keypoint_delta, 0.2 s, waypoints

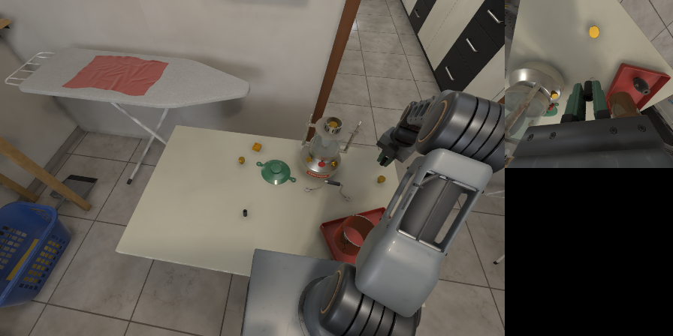R 447 631 466, 0 100 0, 62 0 -78, 15. Base. Camera 812, 0 83 56, 100 0 0

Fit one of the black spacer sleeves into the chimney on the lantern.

R473453527507500487493500513 B500500500
